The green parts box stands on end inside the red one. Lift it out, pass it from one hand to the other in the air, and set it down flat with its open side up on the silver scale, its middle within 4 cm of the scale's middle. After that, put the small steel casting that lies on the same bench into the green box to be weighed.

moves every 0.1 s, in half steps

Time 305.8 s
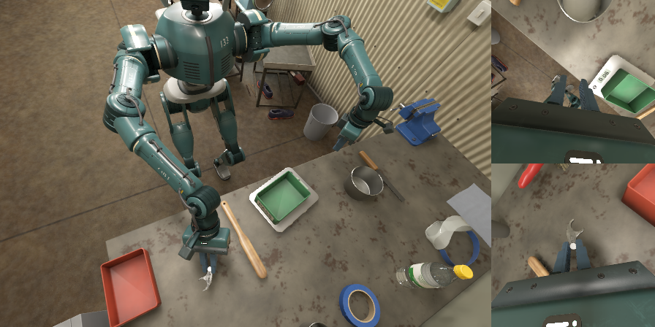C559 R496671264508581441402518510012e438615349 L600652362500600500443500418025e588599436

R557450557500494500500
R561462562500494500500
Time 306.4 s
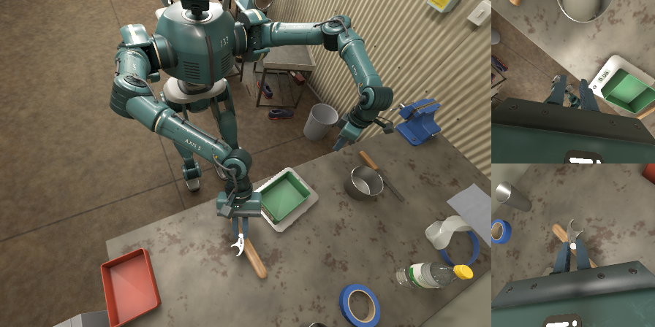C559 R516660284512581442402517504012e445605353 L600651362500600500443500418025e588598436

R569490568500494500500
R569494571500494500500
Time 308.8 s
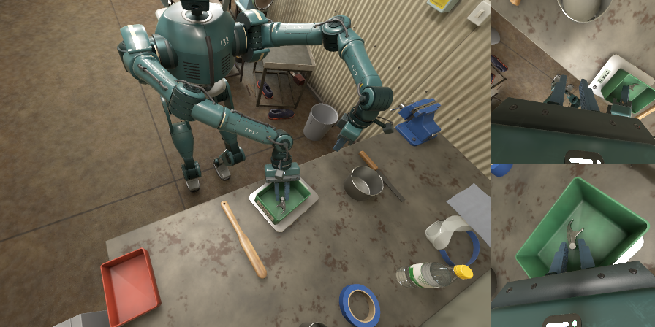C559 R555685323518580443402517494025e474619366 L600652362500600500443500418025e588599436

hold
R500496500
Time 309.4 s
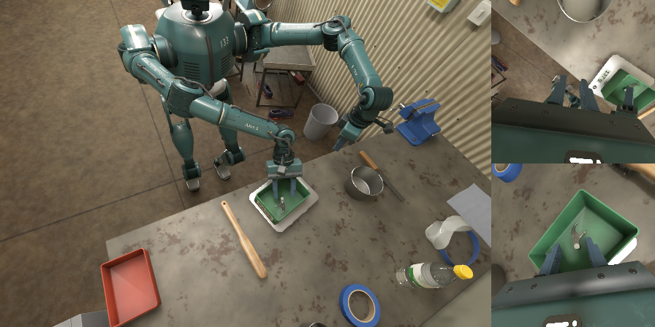C559 R555679323518580443402517494046e473616366 L600652362500600500443500418025e588598436

R496416502e488452503
R492414504e486448505
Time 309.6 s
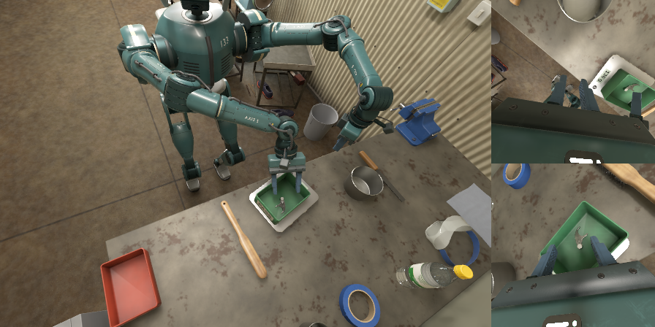C559 R554667323518580443402517494069e472611366 L600651362500600500443500418025e588598436

R484416511
R476424519
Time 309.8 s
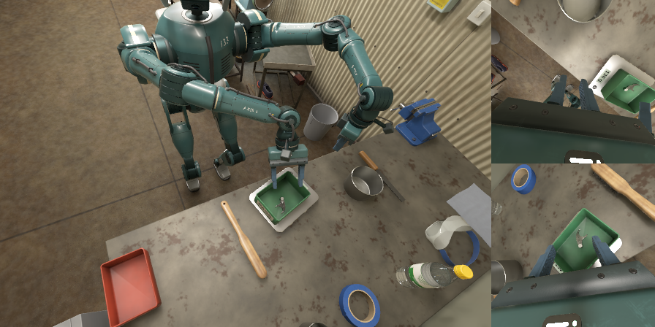C559 R552658325518580443402517494070e470605366 L600652362500600500443500418025e588598436

R466434522
R463446527
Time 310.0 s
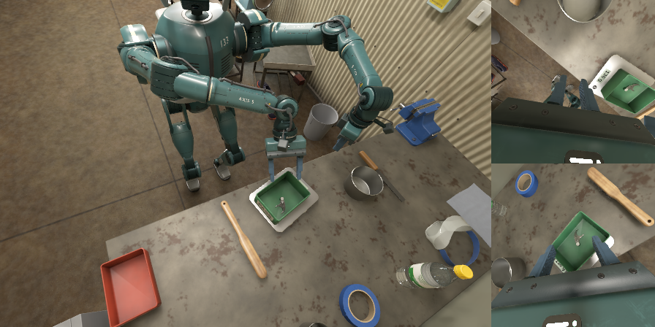C559 R550653327518580443402518494070e466600365 L600652362500600500443500418025e588598436

R468462523
R478478516
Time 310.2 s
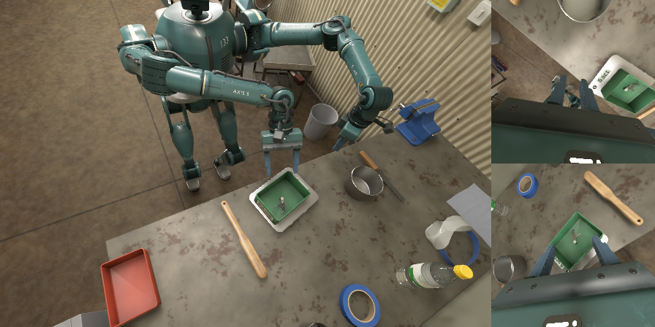C559 R546648330518580443402518494070e462596365 L599651362500600500443500418025e588598436

R488492506
R496498502
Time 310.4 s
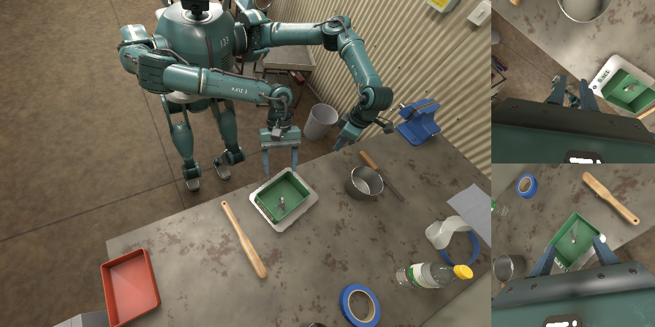C559 R545647330518580443402518494070e460595364 L600652362500600500443500418025e588598436

hold
hold
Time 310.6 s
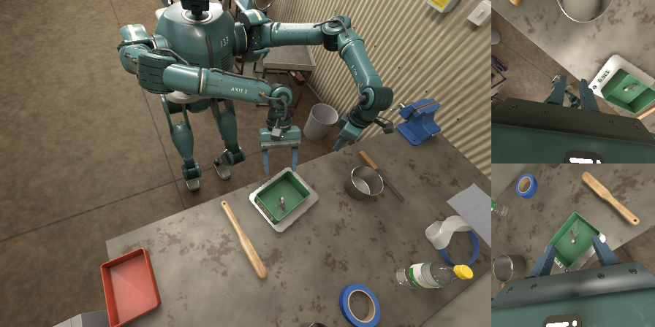C559 R545647330518580443402517494070e460595364 L600652362500600500443500418025e588598436

hold
hold
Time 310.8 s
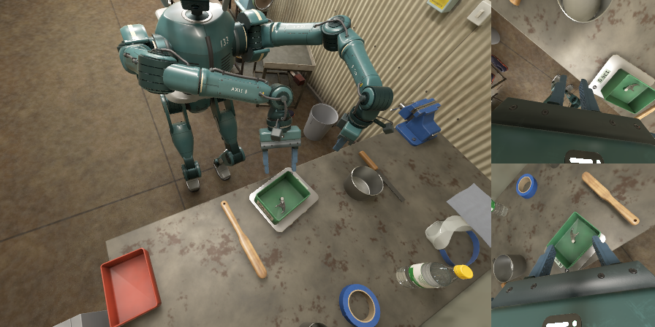C559 R545647330518580443402517494070e460595364 L600652362500600500443500418025e588598436

hold
hold
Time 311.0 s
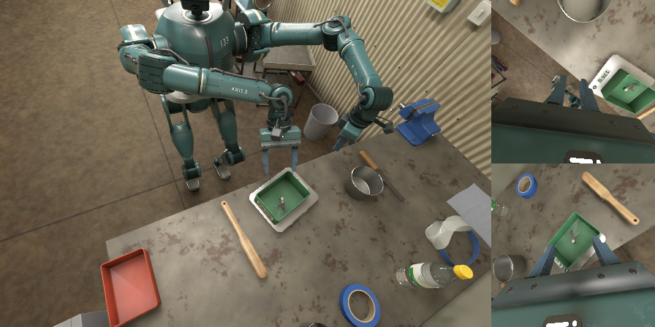C559 R545647330518580443402517494070e460595364 L600652362500600500443500418025e588598436

done
